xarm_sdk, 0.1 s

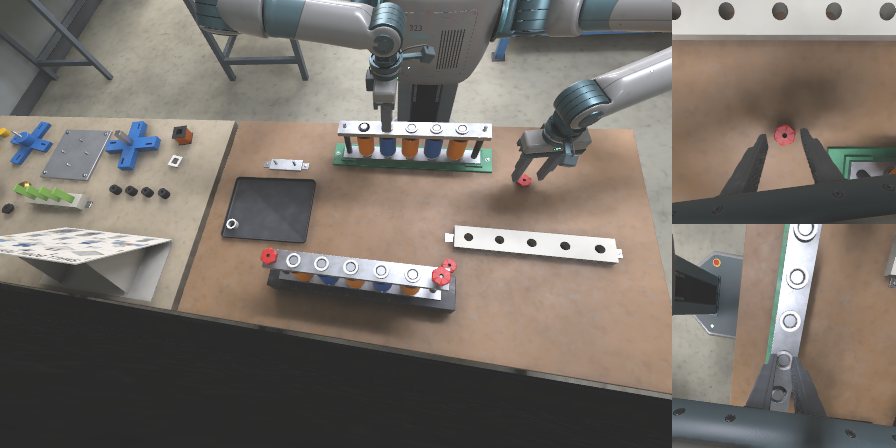R 396 -106 164, 0 0 -100, 100 2 0, 22. L 457 274 44, 0 0 -100, 16 -99 0, 52. Base. Camera 964 -33 844, -36 -21 -91, -17 97 -16
right.set_servo_cartesian([396.2, -105.7, 163.8, -179.9, 0.2, 91.2])
right.set_gripper_position(147)
left.set_servo_cartesian([457.3, 274.2, 43.8, -179.9, -0.2, 9.2])
left.set_gripper_position(344)
base.move(0.0, 0.0, 0.0)

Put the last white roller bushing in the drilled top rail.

right.set_servo_cartesian([411.4, -129.6, 174.5, -180.0, 0.1, 91.1])
left.set_servo_cartesian([457.4, 274.2, 43.6, -179.8, -0.2, 9.2])
base.move(-0.2, -0.2, 0.0)
